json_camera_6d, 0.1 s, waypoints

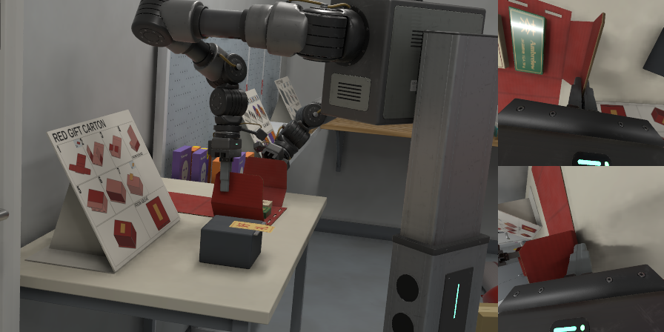R 19 55 2115, -56 70 -45, 12 60 79, 0. L -59 51 1834, -4 100 5, -25 4 -97, 2. Base. Camera 506, 7 -98 -20
{"right": {"position": [0.019, 0.055, 2.115], "rotation": [-0.822, -0.386, 0.419, 0.121, 0.601, 0.790], "gripper": 0.000}, "left": {"position": [-0.059, 0.051, 1.834], "rotation": [0.967, 0.053, -0.249, -0.251, 0.043, -0.967], "gripper": 0.002}, "base": [0.000, 0.000, 0.000]}

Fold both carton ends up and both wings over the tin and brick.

{"right": {"position": [0.020, 0.045, 2.117], "rotation": [-0.827, -0.395, 0.399, 0.123, 0.567, 0.815], "gripper": 0.000}, "left": {"position": [-0.054, 0.047, 1.854], "rotation": [0.964, 0.056, -0.260, -0.262, 0.042, -0.964], "gripper": 0.000}, "base": [0.001, 0.000, 0.001]}
